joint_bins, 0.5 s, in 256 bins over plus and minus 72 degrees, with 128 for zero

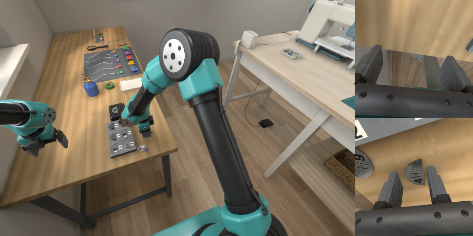R joints -19 49 112 -37 33 -31, 587 -64 30, 0 0 -100, 100 -9 0, 42. L joints -1 26 117 -31 42 25, 548 307 150, 0 0 -100, 0 -100 0, 94. Camera 44 -29 700, 63 -24 -74, -36 -93 0

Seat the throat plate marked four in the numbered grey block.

129 131 128 124 125 131 114 128 128 128 128 128 128 255
